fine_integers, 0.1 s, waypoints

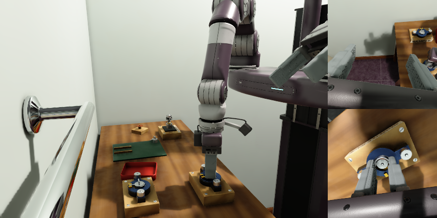R 399 87 63, 0 0 -100, 54 84 0, 24. L 390 310 350, 76 -13 -63, -35 -91 -22, 94. Base. Camera 764 601 401, -39 -89 -25, -91 41 -2
39934,8651,6254,-8763,-30155,49,2439,38994,31034,34997,-27154,6460,-13262,9400,0,0,0

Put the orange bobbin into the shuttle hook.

39950,8554,6862,-8771,-30167,41,2439,39009,31050,34986,-27140,6463,-13268,9400,-16,-7,0
